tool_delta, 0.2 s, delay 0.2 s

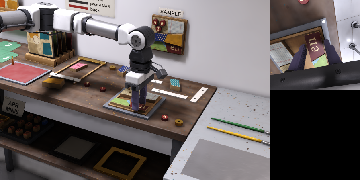R 39 561 1033, 1 100 -1, -47 0 -88, 41. Camera 592, 2 44 90, 100 -5 0

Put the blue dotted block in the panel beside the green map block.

R470461466500500528509
